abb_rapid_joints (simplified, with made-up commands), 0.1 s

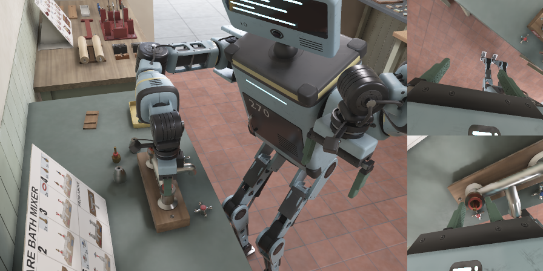R joints 123 10 -98 81 -81 84 -79, 519 -1 119, -1 0 -100, -51 -86 0, 45. L joints 25 122 28 119 131 -95 39, 339 351 342, 0 0 -100, 0 -100 0, 110. Torso joints 421. Base. Camera 900 587 850, -51 -60 -62, -79 62 5
T_ROB_R: MoveAbsJ [122.7,9.9,-98.4,81.4,-81.1,84.2,-78.9], v10, fine, tool0;
T_ROB_R: g_MoveTo 44.9;
T_ROB_L: MoveAbsJ [24.5,122.4,28.3,118.6,131.3,-95.0,39.0], v10, fine, tool0;
T_ROB_L: g_MoveTo 110.0;
Set_torso [421.1];
Set_base [0.0,0.0,0.0];

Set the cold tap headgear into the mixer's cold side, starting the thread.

T_ROB_R: MoveAbsJ [124.3,10.0,-97.2,81.2,-79.8,86.0,-79.4], v80, fine, tool0;
T_ROB_L: MoveAbsJ [24.6,122.4,28.2,118.7,131.3,-95.0,39.0], v10, fine, tool0;
Set_base [-0.1,-0.1,0.0];
